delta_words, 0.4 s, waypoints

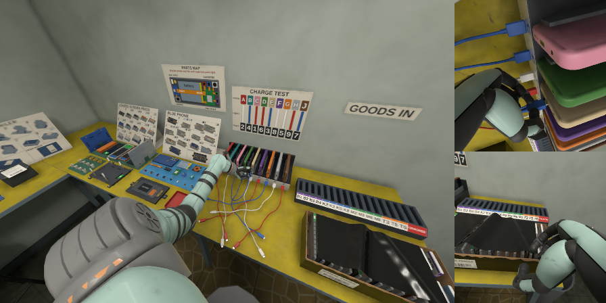R 455 448 -21, -40 82 41, 71 0 70, 14, tips 14 21 91, 14 58 92, 6 37 62. L 110 574 561, 98 3 19, 2 -100 9, 3, tips 14 -28 91, 15 -48 92, 6 -38 53. Base. Head 43 35. Camera 1462, -2 61 79, 100 4 0

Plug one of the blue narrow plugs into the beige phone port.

R right 0t500500500i500501500m500500500 L right 3 away 6 tipnear 5 ccw 2 tipleft 2 close 3t506473481i506524480m500500500 B500500500
